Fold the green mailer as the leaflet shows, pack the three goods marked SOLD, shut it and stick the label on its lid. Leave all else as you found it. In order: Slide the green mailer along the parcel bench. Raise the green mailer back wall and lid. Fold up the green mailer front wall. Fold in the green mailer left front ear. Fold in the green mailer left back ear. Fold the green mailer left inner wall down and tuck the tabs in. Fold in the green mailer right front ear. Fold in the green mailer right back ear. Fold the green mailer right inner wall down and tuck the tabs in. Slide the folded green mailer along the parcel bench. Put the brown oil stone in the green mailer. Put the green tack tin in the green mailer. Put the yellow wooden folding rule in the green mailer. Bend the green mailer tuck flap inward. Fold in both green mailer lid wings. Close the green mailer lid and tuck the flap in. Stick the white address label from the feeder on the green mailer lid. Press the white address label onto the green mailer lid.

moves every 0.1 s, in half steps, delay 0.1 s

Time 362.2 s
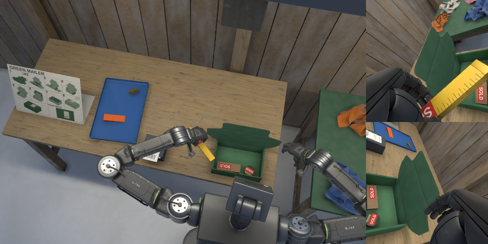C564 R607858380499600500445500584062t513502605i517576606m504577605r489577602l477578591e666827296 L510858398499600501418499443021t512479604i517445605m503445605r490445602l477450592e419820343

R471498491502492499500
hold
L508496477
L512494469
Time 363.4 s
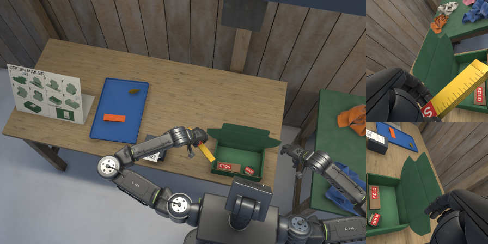C564 R605858379500600500444500583062t513502605i517576606m504577605r489577602l477578591e666827295 L509859398499600500418500443021t512479604i517445605m503445605r489445602l477450592e419820343

L539530476500492500500
L570560481500476500500
L599586482500466500500
L617598484500460500500
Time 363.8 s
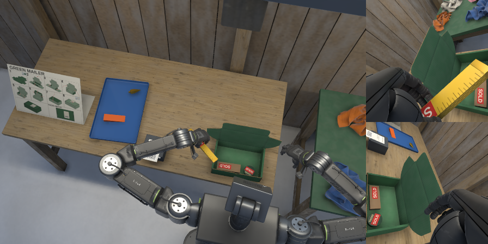C564 R605858379500600500444500583062t513502605i517576606m504577605r489577602l477578591e666827295 L512863398499600500422499438021t512479604i517445605m503445605r489445602l477450592e422821347

L624602483500456500500
L627604484502454499500
L625604485502454499500
L624604483502454499500e677568586
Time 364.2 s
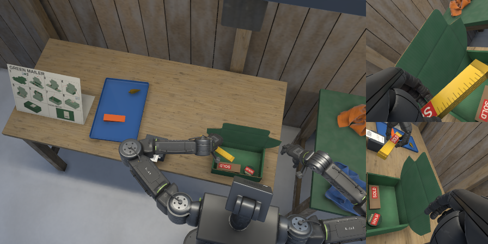C564 R605858380500600500444500583062t513502605i517576606m504577605r489577602l477578591e666827295 L530879400499600499441498419021t512479604i517445605m503445605r489445602l477450592e438830365

L623604484500454500500e684548571
L621606488501456502500e682544552
L605608495503462500500e666550530
L588612498503470500500e638568505
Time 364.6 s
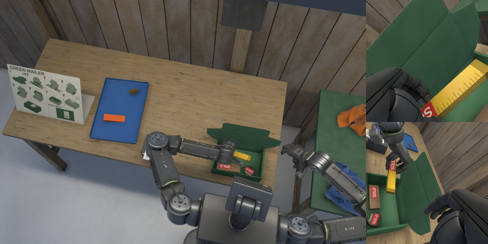C564 R605858379500600500445500583062t513502605i517576606m504577605r489577602l477578591e666826295 L549896401499600499466499406021t512479604i517445605m503445605r489445602l477450592e464839377

L558612502502480499500e605570490
L535612504e574566483
L518608504499500498500e557556480
L512602503e552550479
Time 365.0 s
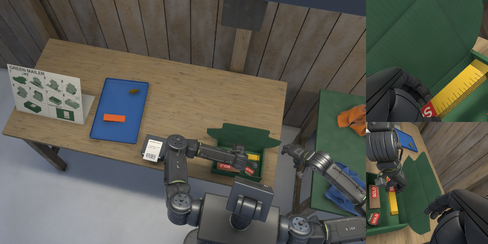C564 R606858379500600500445500583062t513502605i517576606m504577605r489577602l477578591e666826295 L560914405499600500481500402021t512479604i517445605m503445605r489445602l477450592e480849377

L512594503e555544480
L514588499499506498500
L513580491
L512568479496508498500
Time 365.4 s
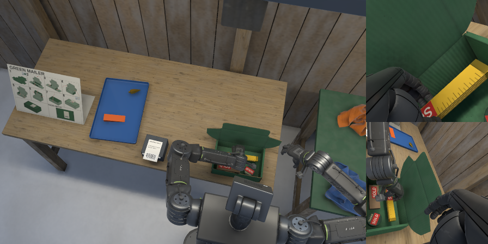C564 R605858379500600500445500583062t513502605i517576606m504577605r489577602l477578591e666826295 L562930409499600500481500402021t512479604i517445605m503445605r489445602l477450592e484857374

L511552472
L512536469
L514520465
L517508463
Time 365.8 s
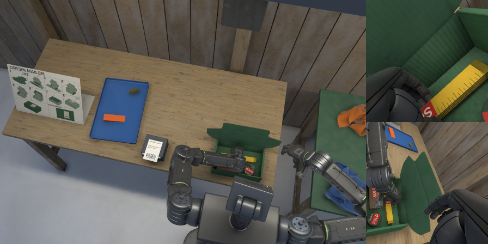C564 R605858379500600500445500583062t513502605i517576606m504577605r489577602l477578591e666826295 L561941411499600500482499402021t512479604i517445605m503445605r489445602l477450592e487862371

hold
hold
hold
hold
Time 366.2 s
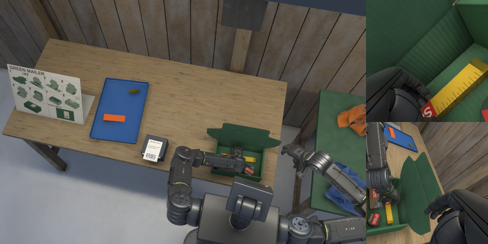C564 R605858379500600500445500583062t513502605i517576606m504577605r489577602l477578591e666826295 L561942411498600500482500402021t512479604i517445605m503445605r489445602l477450592e487863370

R481498481 Lt502482495i500510497m500505499r500502499
Lt501494499i500504499m500502500r500501500
Lt500501500i500499500m500499500r500499500l500499500
Lt500501500l500498500
Lt500501500i500498500m500498500r500498500l500497500
Lt500502500i500498500m500497500r500497500l500497500
Lt500504500i500495500m500495500r500494500l500494500
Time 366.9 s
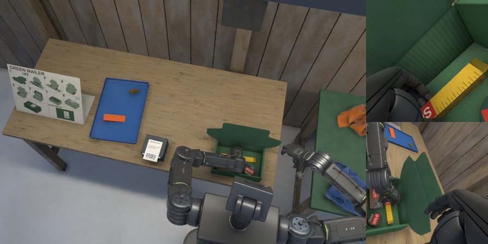C564 R605858379500600500445500583062t513502605i517576606m504577605r489577602l477578591e666826295 L561943411499600500482500402026t513482605i518443606m503443606r489444602l477447592e487863370

Lt500502500l500491500
Ll500492500
Lt500499500
Ll500498500
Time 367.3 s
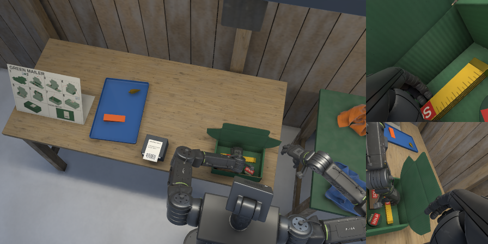C564 R605858379500600500445500583062t513502605i517576606m504577605r489577602l477578591e666826295 L561943411499600500482500402032t513484605i518438606m503439606r489438602l477438592e487863370

Lt500499500i500501500
L519490461
L517480463
L516466461
L512438456e516472518
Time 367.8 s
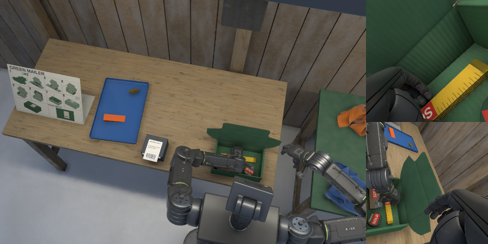C564 R605858379500600500445500583062t513502605i517576606m504577605r489577602l477578591e666826295 L561942411499600500482500402031t513483605i518439606m503439606r489438602l477437592e487863370

L510410450498508497500e506458525
L507386445e499448528
L505372442497506500500e496444528
L499362438497508500500e493438528
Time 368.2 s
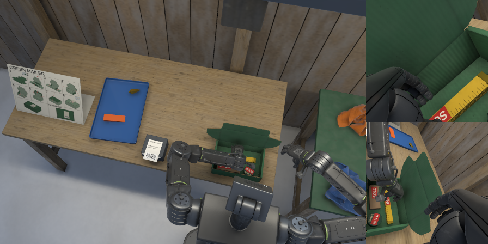C564 R605858379500600500445500583062t513502605i517576606m504577605r489577602l477578591e666827295 L560928409499600501482501402031t513483605i518439606m503439606r489438602l477437592e483857374

L489356438497512500500e489408535
L462358441497524500500e462378536
L431362447497538502500e425370523
L401372449495550504500e384384498
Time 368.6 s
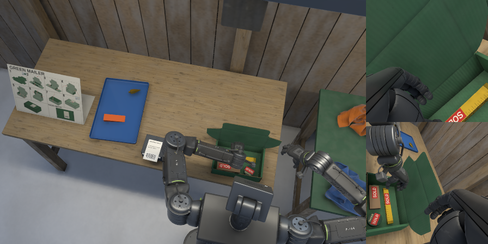C564 R605858379500600500445500583062t513502605i517576606m504577605r489577602l477578591e666827295 L557905404500600501477501403031t513483605i518439606m503439606r489438602l477437592e477843379

L383378449494558502500
L376380450496564501500
L374382451496566501500
L376382450496568501500
